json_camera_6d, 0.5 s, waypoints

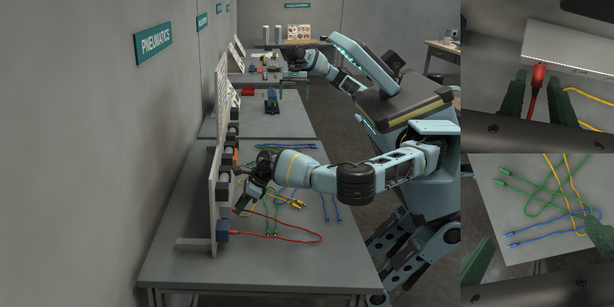R 305 -270 1773, -2 99 17, -99 -3 9, 110. L 28 189 1285, -49 78 39, 7 -41 91, 26. Base. Camera 761, -2 -91 -40
{"right": {"position": [0.305, -0.270, 1.773], "rotation": [-0.099, 0.165, -0.981, -0.995, -0.032, 0.095], "gripper": 0.110}, "left": {"position": [0.028, 0.189, 1.285], "rotation": [-0.868, -0.473, -0.150, 0.067, -0.412, 0.909], "gripper": 0.026}, "base": [0.000, 0.000, 0.000]}

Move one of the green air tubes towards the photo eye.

{"right": {"position": [0.304, -0.270, 1.774], "rotation": [-0.099, 0.165, -0.981, -0.995, -0.032, 0.095], "gripper": 0.110}, "left": {"position": [0.048, 0.176, 1.278], "rotation": [-0.870, -0.473, -0.138, 0.080, -0.412, 0.908], "gripper": 0.026}, "base": [0.000, 0.000, 0.000]}
